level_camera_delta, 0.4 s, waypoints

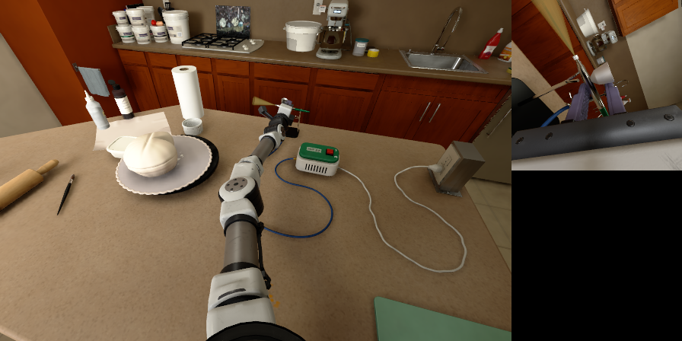R 138 433 895, 32 -2 95, 22 -97 -9, 25. Base. Head 0 42. Camera 1477, 0 67 74, 100 0 0

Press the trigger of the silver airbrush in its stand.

R479472505499500500495 B500500500
